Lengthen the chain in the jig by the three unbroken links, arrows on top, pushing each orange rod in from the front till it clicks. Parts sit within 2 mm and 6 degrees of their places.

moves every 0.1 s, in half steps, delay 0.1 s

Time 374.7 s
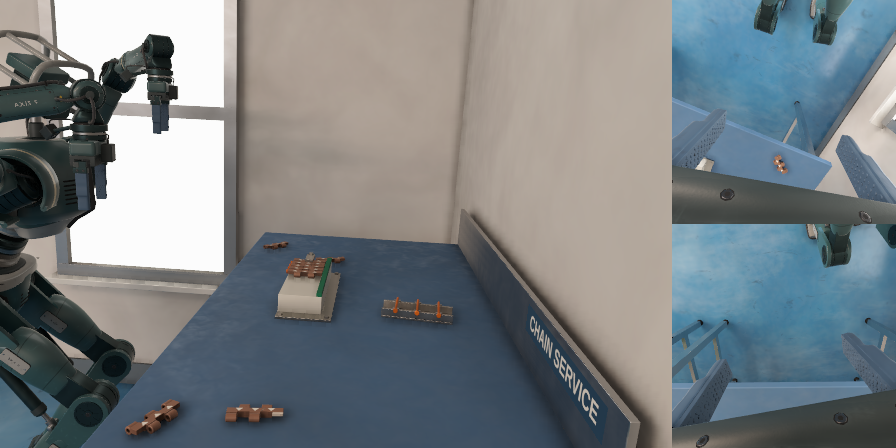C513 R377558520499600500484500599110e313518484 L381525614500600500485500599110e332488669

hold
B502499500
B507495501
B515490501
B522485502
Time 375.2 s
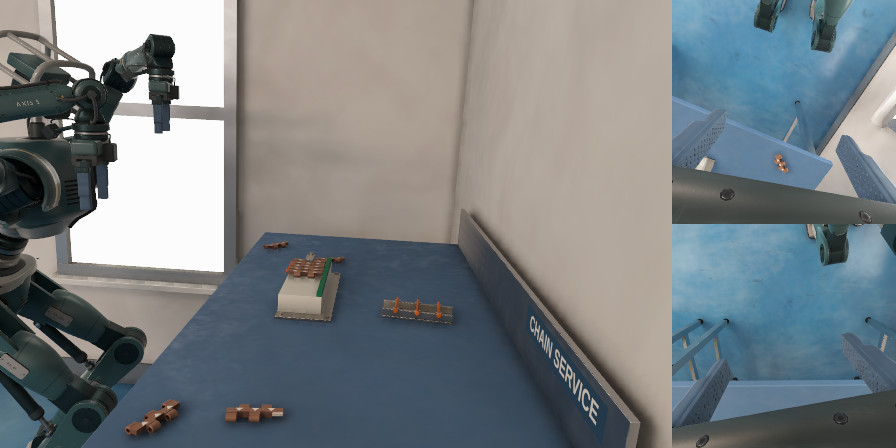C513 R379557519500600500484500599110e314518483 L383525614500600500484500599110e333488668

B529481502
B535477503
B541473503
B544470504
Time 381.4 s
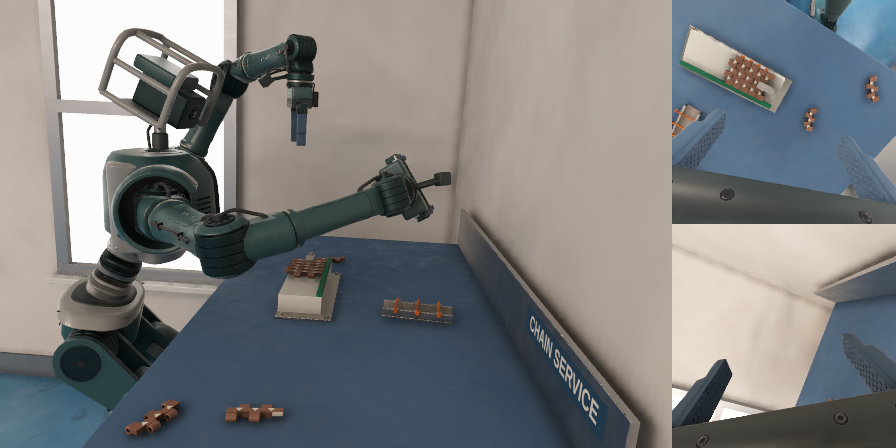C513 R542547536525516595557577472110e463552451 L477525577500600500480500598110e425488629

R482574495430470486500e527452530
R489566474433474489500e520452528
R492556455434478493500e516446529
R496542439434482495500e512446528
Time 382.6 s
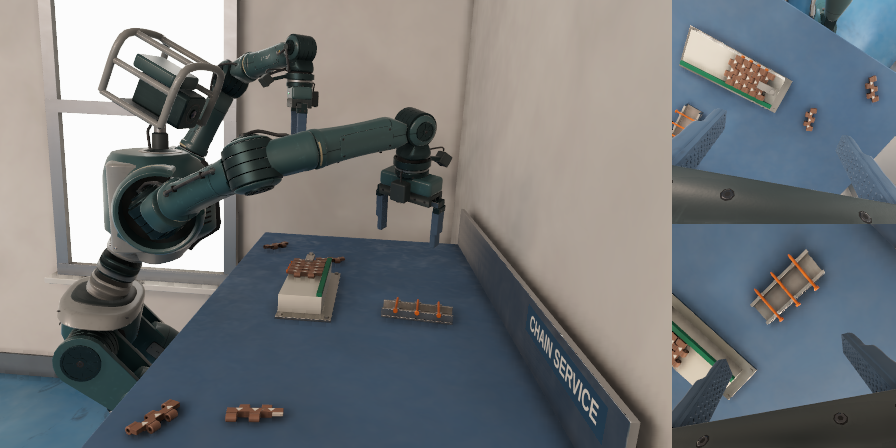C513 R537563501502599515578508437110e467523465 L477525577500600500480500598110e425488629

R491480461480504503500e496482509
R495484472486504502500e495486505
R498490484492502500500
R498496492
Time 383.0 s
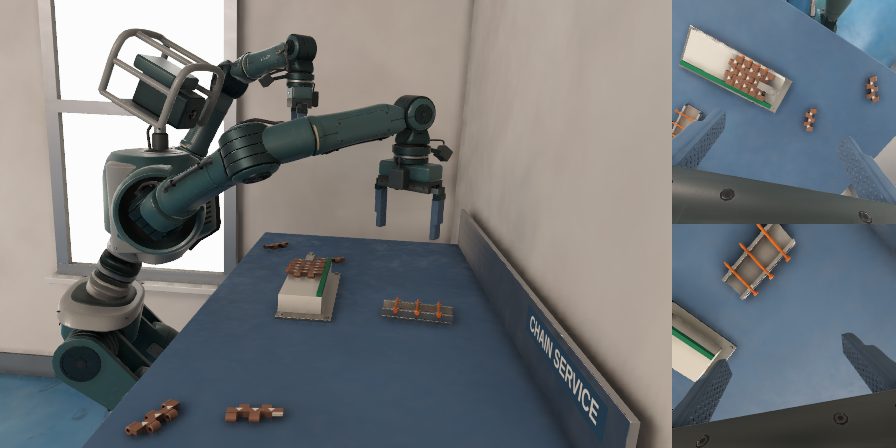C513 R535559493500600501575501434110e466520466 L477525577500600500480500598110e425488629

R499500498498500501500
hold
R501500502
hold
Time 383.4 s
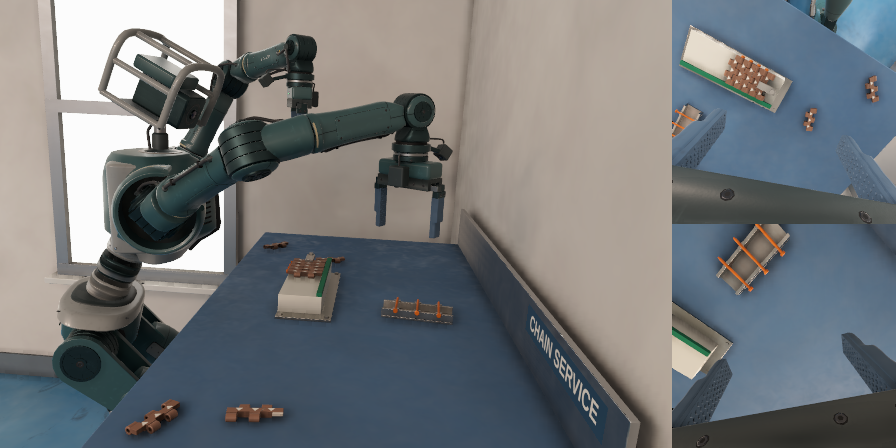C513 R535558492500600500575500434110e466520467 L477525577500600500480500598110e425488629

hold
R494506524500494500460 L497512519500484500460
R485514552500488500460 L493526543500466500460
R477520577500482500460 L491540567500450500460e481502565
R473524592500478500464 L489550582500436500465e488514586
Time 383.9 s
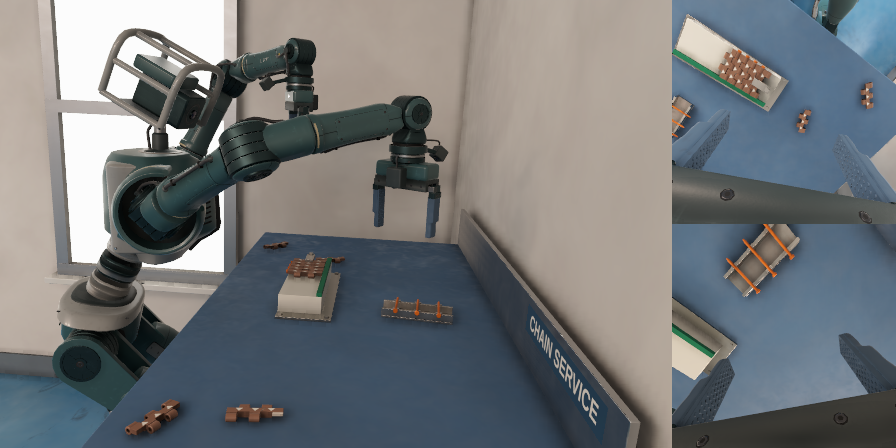C513 R533560500500600500579500439096e467520467 L476529583500600500463500593094e422488637

R473528599500478500500 L489554588500430500500e490524592
R471528599500476500500 L488552586500432500500e486528587
R469528600500476500500 L488552586500430500500e486534587
R471526599500476500500 L488552586500430500500e483538581
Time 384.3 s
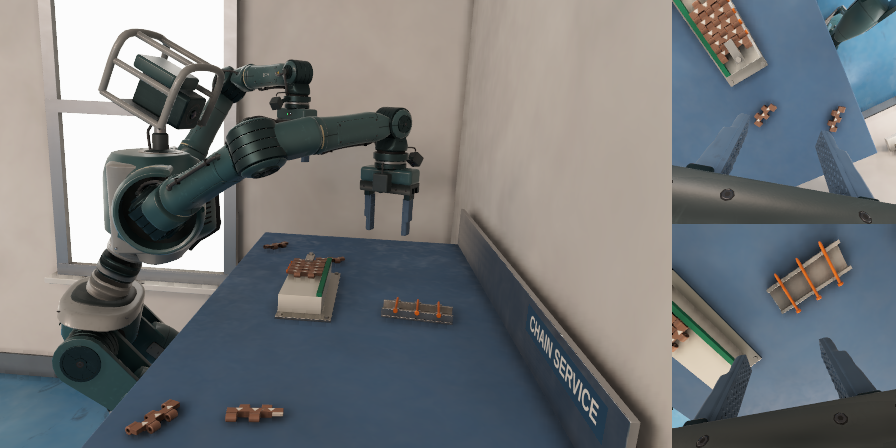C513 R526566521500600499589499455064e470519473 L473541602500600500422500562064e419494657

R471528599502476501500 L489554588500430500500e480542578
R471526599502478501500 L489554588501430502500e479546574
R471526599500478500500 L486552587501430502500e475548569
R470528602500476500500 L487552589502430499500e473554568
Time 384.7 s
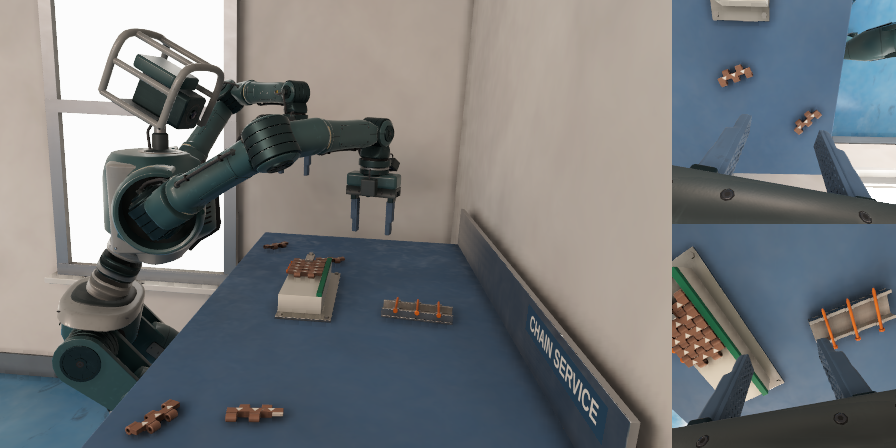C513 R521572540500600500595500469064e474518481 L471551619500600499402500520064e416501670

R471528599500476500500 L488552586502430499500e472562566
R473528597500476500500 L488552586500432500500e468562558
R471526599502476499500 L487554589500430500500e462556550
R471526599502478499500 L488554586500430500500e463562545
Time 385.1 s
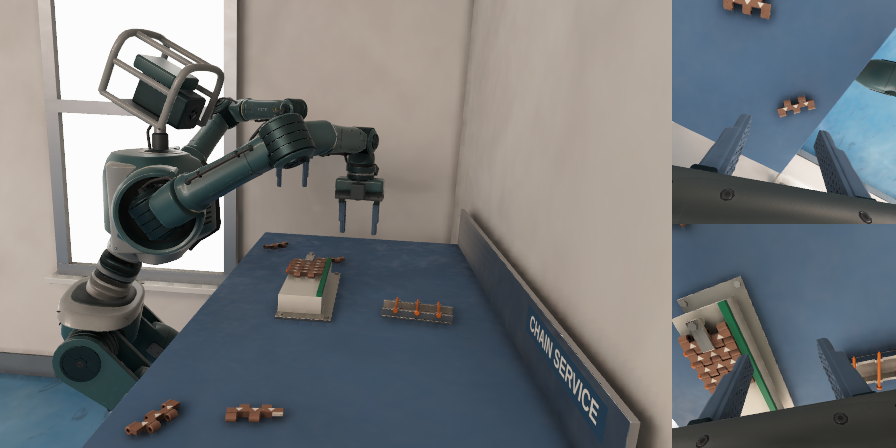C513 R514578565500600500599500489064e480518500 L468565641500600500408500461064e407517687

R471528597500478500500 L488552584501432502500e464564541
R471530599500476500500 L487554589501430502500e463568537
R473530597502476499500 L488552586502432499500e461566531
R473540592502476499500 L487550582502434499500e463556523
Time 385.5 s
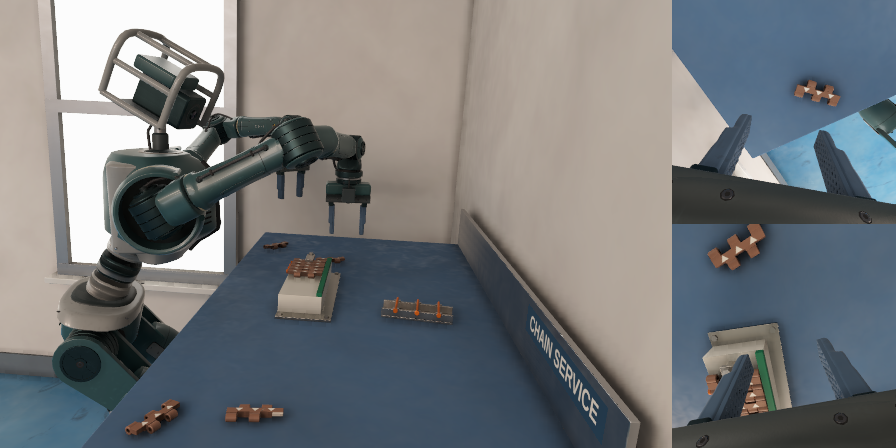C513 R507585587500600500600500507064e482522519 L465576660500600499440499420064e398532696

R477558581500476500500 L490542569502444501500e469546517
R482570569500478500500 L493532552500458500500e480536510
R487566551500482500500 L497516526500478500500e489520505
R489550536500486500500 Le499510502
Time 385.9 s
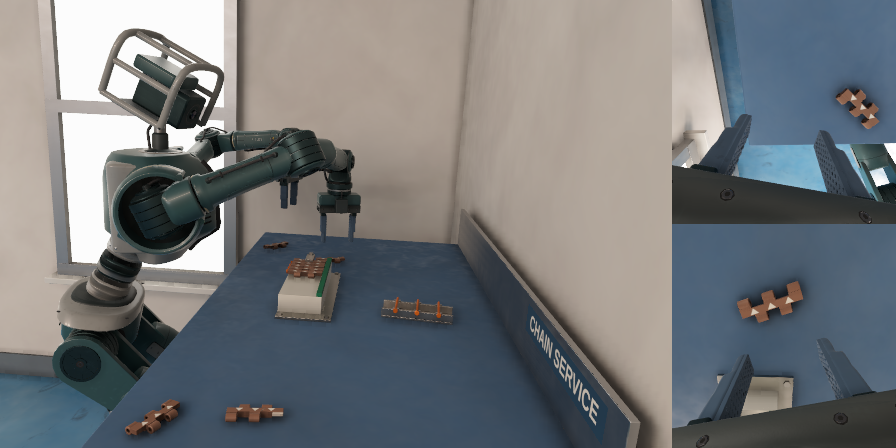C513 R502598604499600500597501524064e483530534 L463585674500600499475499403064e393540698

R495528518501492498500 L500498500
R499508504
hold
hold
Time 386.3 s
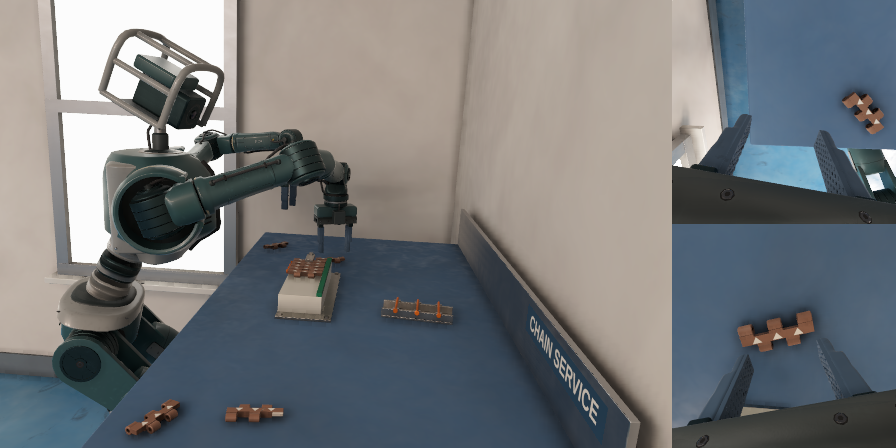C513 R501603607500600500596500529064e483532536 L463585674500600500475500403064e393541698

R498518494501500502494
R495536491
R498538492
R499526498
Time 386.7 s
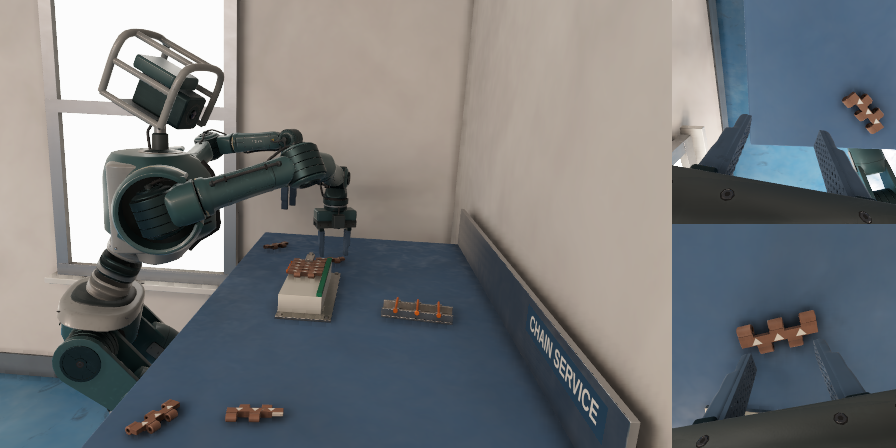C513 R501608606499600500596501529058e484535535 L463585674500600500475500403064e393541698

R500516500
R500510500
hold
hold
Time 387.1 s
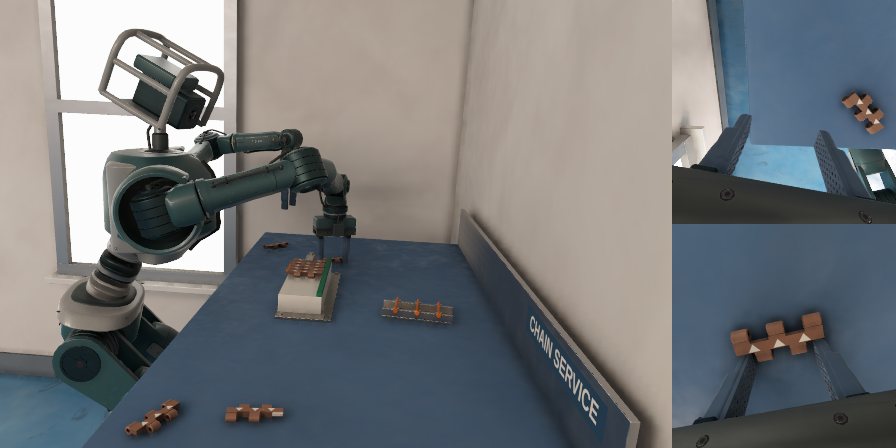C513 R501611606499600500596501529058e484536535 L463585674500600500475500403064e393541698

R500498500500498500460
R500498500500498500460
R500500500500500500460
R500500500500500500460
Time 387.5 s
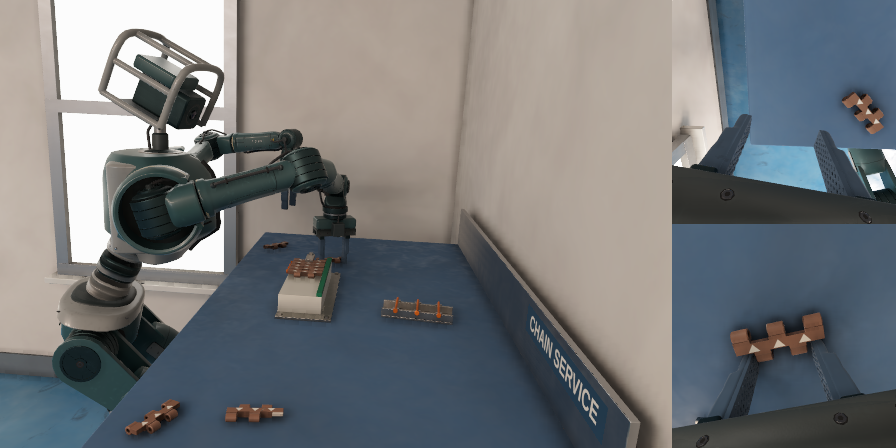C513 R501611606499600500595501530047e484536535 L463585674500600500475500403064e393541698

R500500500500500500490
R500500500500500500490
R500500500500500500490
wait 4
R498478492500502500500
R496452485500504500500
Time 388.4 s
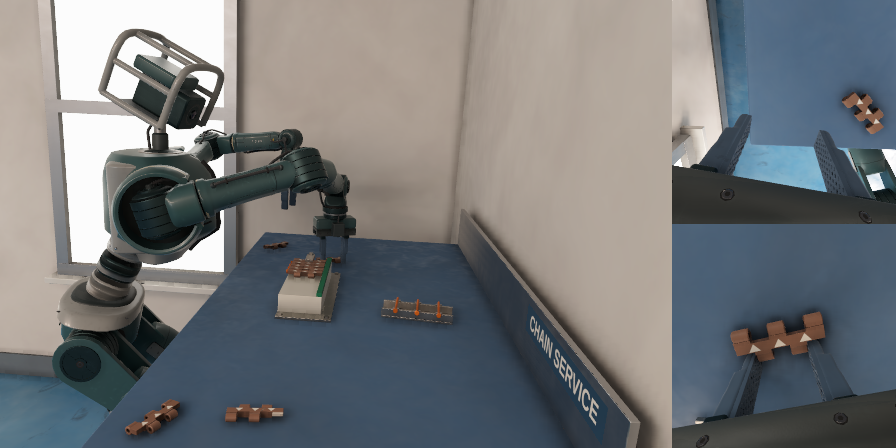C513 R501609605499600500596500529047e484535534 L463585674500600500475500403064e393541698

R492430469500508500500
R489418453500510500500
R486414442500512500500e487440439
R484424436500512500500e484444434
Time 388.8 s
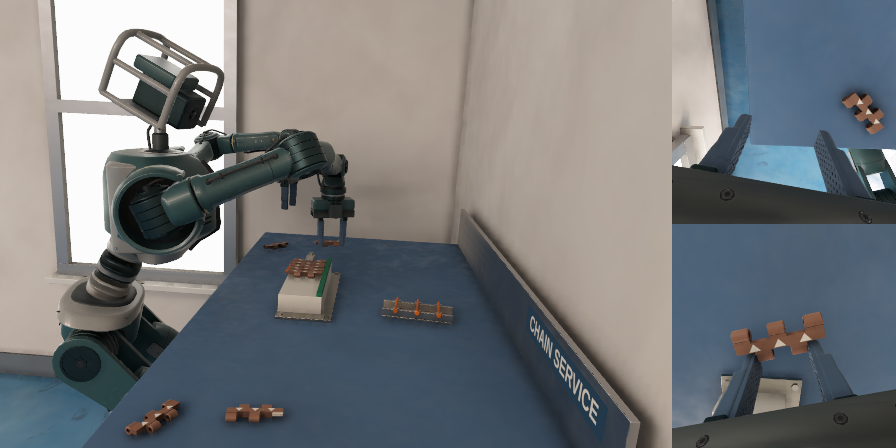C513 R499594598500600501597500524047e483527527 L463585674500600500475500403064e393541698

R483454422498512501500e489460422
R480484404498512501500e491476407
R478500396501512502500e487484400
R478502398501514502500
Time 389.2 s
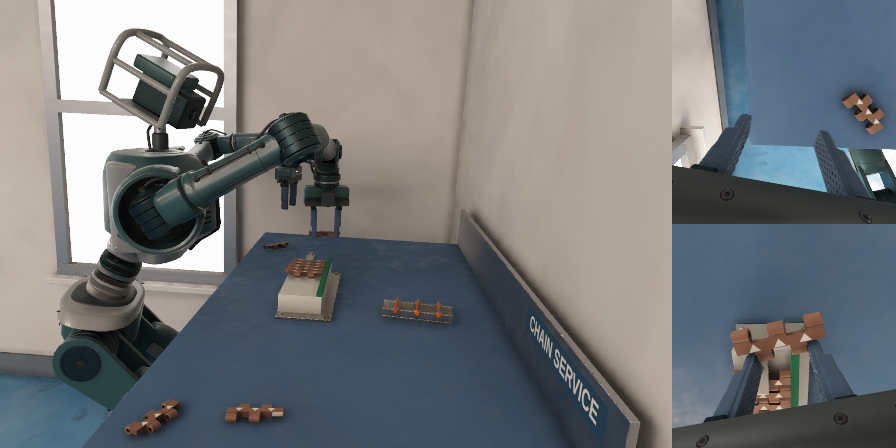C513 R494586576500600501599499513047e480517503 L463585674500600500475500403064e393541698

R478500398498514501500
R480502396498512501500
R480502396498512501500
R478502398498512501500
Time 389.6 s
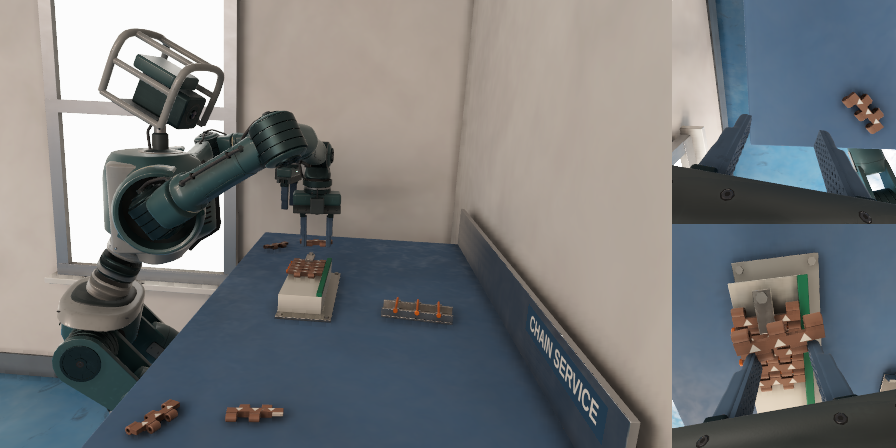C513 R489586554500600501600499503047e473517481 L463585674500600500475500403064e393541698

R478512398498512501500e456520406
R480524404500512500500e453528413
R486534427500510500500
R492536455498506501500
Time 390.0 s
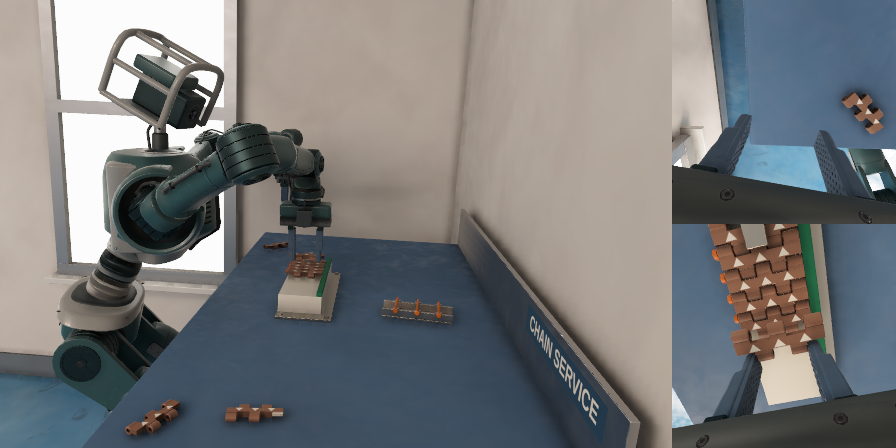C513 R485590534501600501600499495047e464523462 L463585674500600500475500403064e393541698

R496524478498504501500
hold
hold
hold
R498514494501498502500
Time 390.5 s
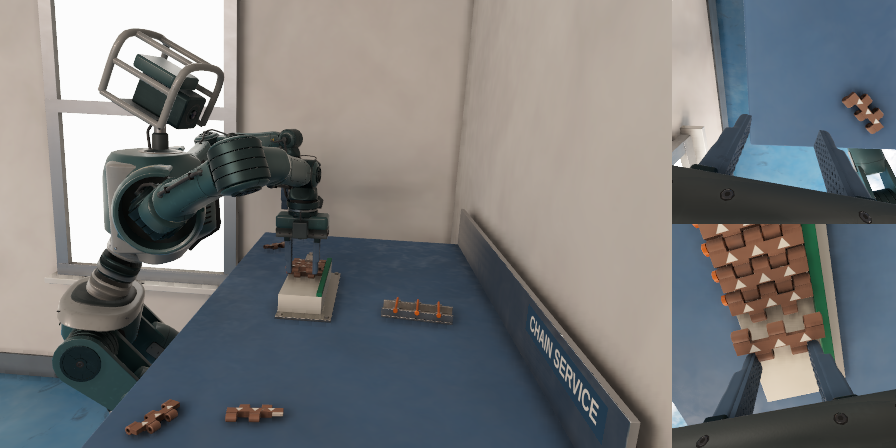C513 R484593531501600500600499493047e463525460 L463585674500600500475500403064e393541698

R495528491
R498528494
R500518500
R503510503
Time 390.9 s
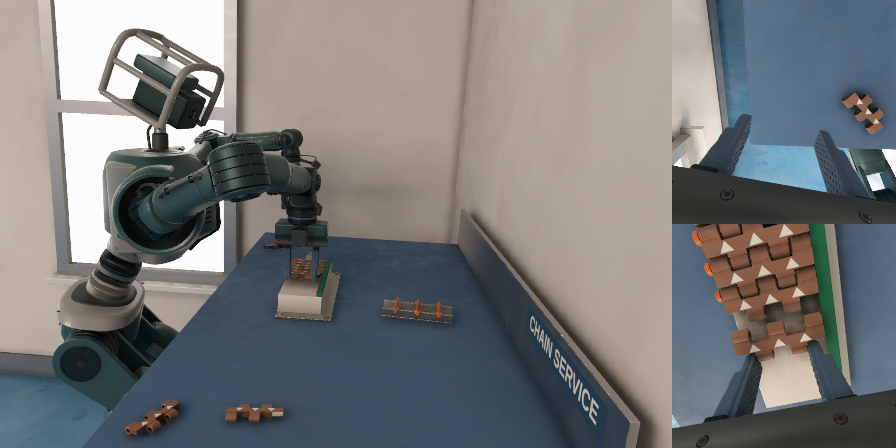C513 R484598530500600500600500494047e464528459 L463585674500600500475500403064e393541698

R505504505
R505502511
R503500518
R502500516
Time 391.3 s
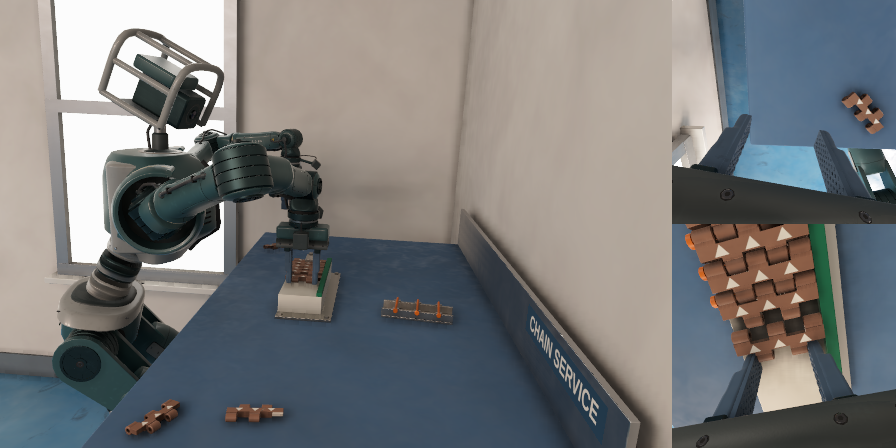C513 R484599532499600500600501494047e466527461 L463585674500600500475500403064e393541698

R503502510
R502502506
hold
hold
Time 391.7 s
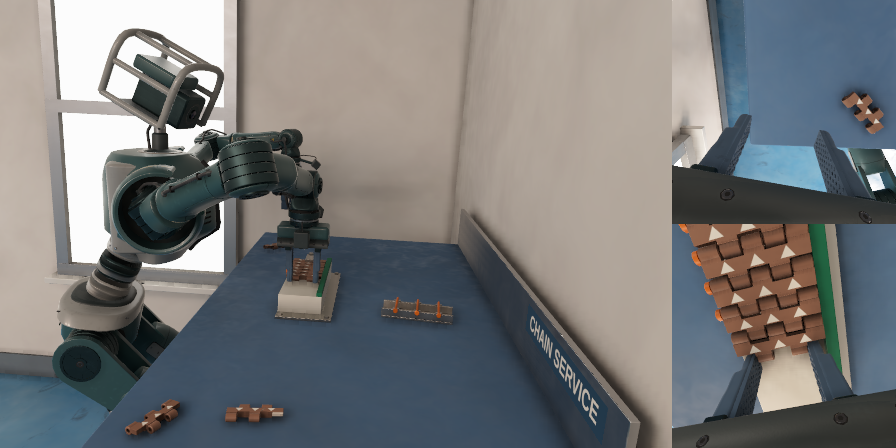C513 R484599534499600500600501494047e467527462 L463585674500600500475500403064e393541698

hold
R502502499500500500510
R502502499500500500508
hold
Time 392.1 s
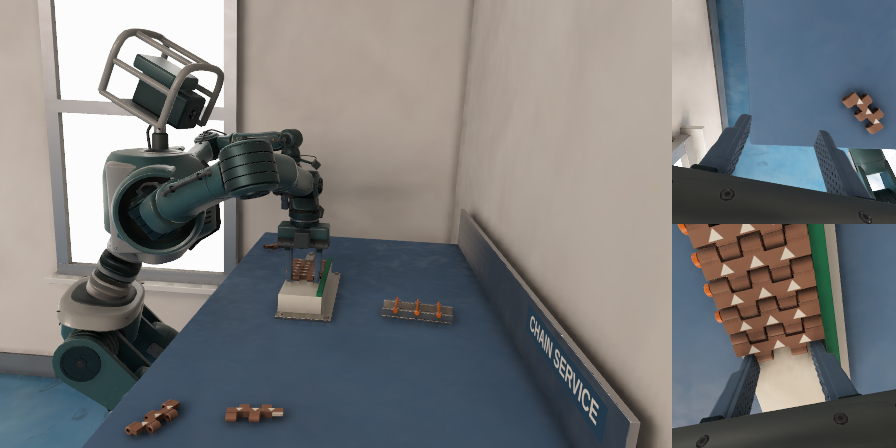C513 R485600534499600500600501494055e467527463 L463585674500600500475500403064e393541698

hold
R500490500
R500476500
R504464499498510501500e490480501
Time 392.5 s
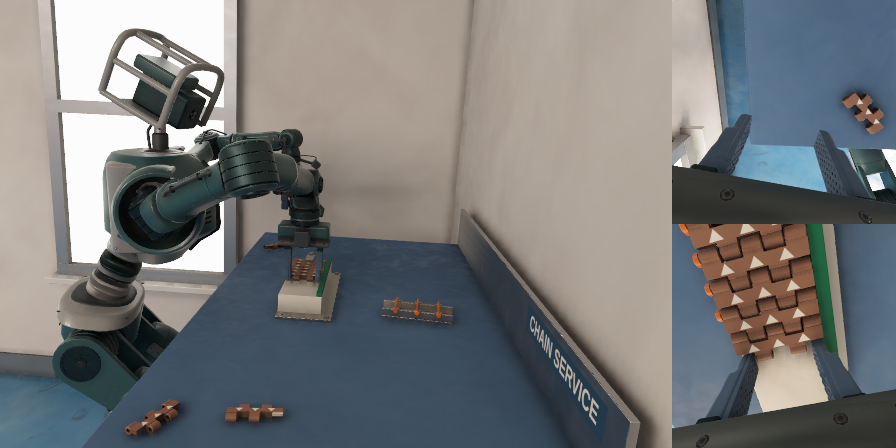C513 R485597534499600500600501494055e466526462 L463585674500600500475500403064e393541698

R510456497498528501500e489474505
R528460490494552502500e494476510
R553474483493576504500e503482518
R571488480493590506475e511486524
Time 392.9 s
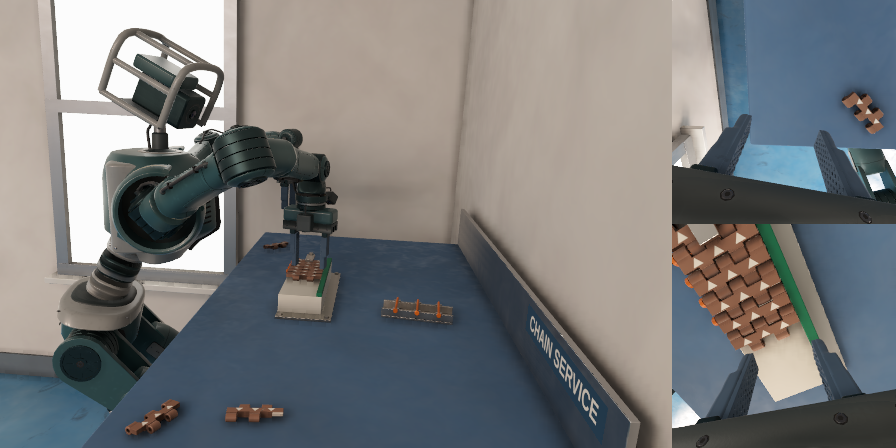C513 R489590532498600497594501465055e465522463 L463585674500600500475500403064e393541698

R576496481493592506500e519500524
R578498481494592508500e527514522
R578500481494594510500
R580502480496594509500
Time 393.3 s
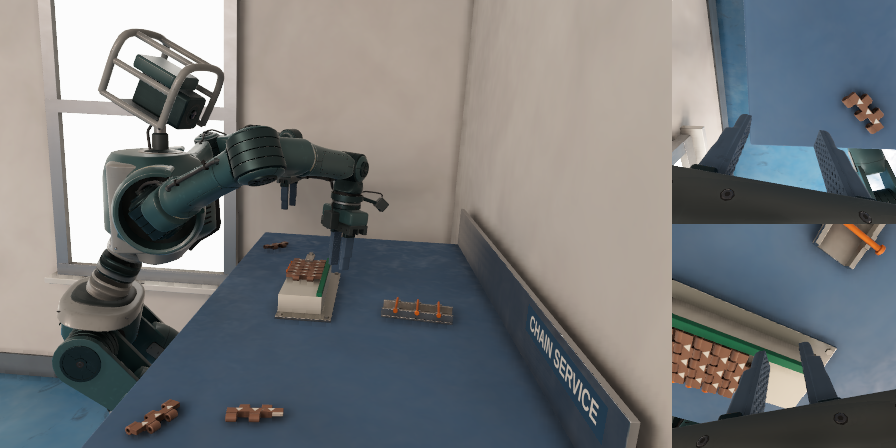C513 R506589528490599496548501412030e469522468 L463585674500600500475500403064e393541698

R576502483499592511500e526524520
R578504483501594510500
R578510483503592510500
R579510485505594509500
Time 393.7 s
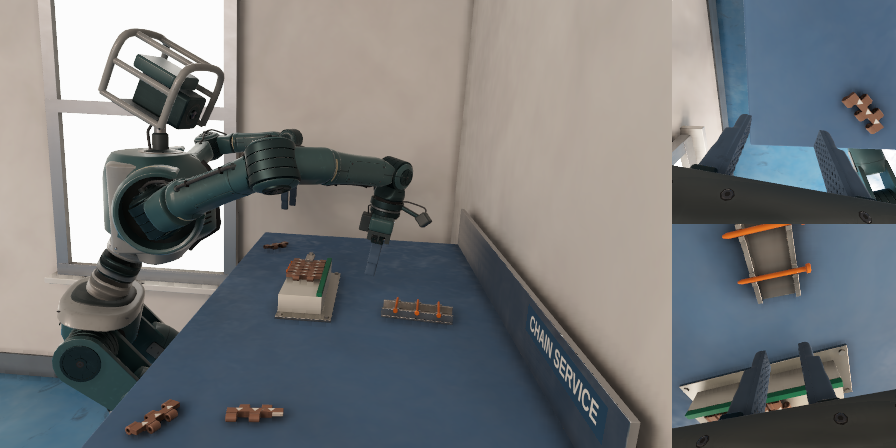C513 R526590524481598507470500405030e476528475 L463585674500600500475500403064e393541698

R581512486507594509500e524532520
R583512486508592508500e524536518
R583514486508592506500
R583512486509592504500
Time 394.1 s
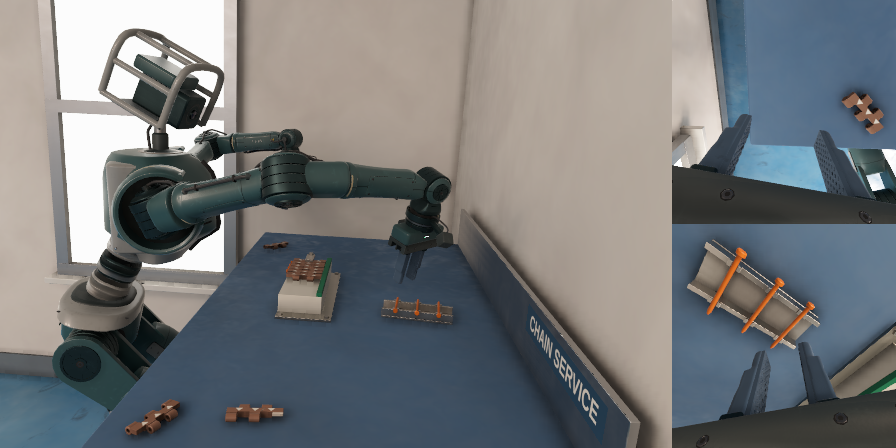C513 R541593521484596522420500441030e480533479 L463585674500600500475500403064e393541698

R587512484511594503500
R575518486511586501500
R554526492508568500500
R529524494506544500500
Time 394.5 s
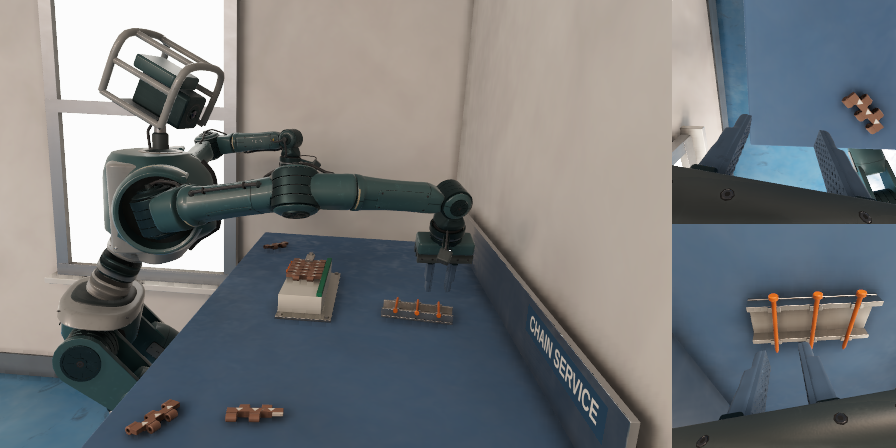C513 R558597518501594533400500503030e484539483 L463585674500600500475500403064e393541698

R512512497504520499500
hold
R500498500
hold
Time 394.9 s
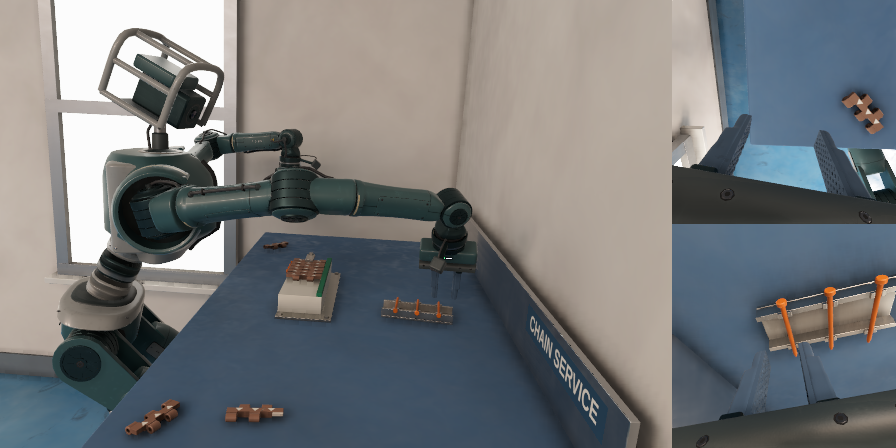C513 R560599518506594535401500517030e484540482 L463585674500600500475500403064e393541698

R496512499498498501488
R486532495
R484542494498498501500
R493534496
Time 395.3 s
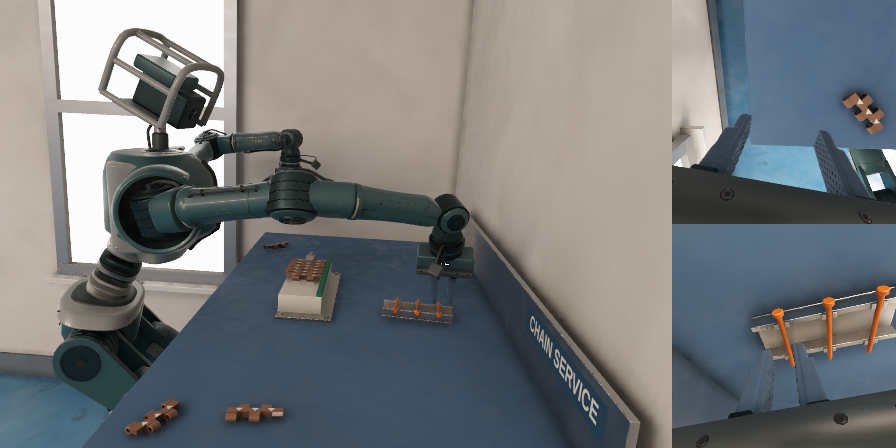C513 R558605517505594534401500516018e483541479 L463585674500600500475500403064e393541698

R498522501
R500512500
hold
R500502500
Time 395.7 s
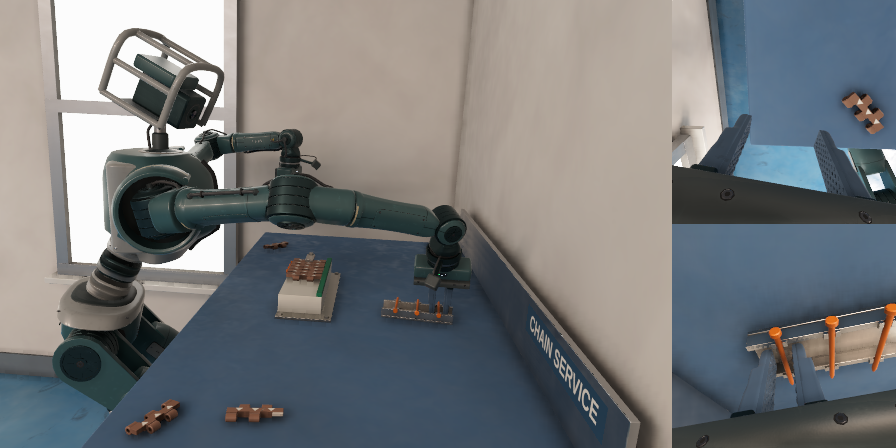C513 R558608517505594533401500515018e483543479 L463585674500600500475500403064e393541698

R500500500500500500482
R500500500
hold
hold
